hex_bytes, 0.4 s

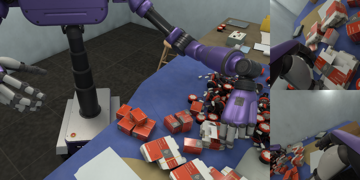R -391 498 652, 80 55 23, 31 -5 -95, 168, tips 26 -19 216, 37 182 218, 7 183 219, -22 184 213, -49 181 180. L 467 788 605, 20 97 -13, 57 -1 82, 65, tips 24 -37 217, 41 -129 219, 11 -126 219, -17 -70 109, -37 -70 99. Camera 861, 0 63 77, 100 0 0

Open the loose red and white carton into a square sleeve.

80080080080080080000080080080080080080080080080080080080080080080080D87C7BC90D8927C89DB80283480D8008008008007E08017F77E37D87F47FC7E2
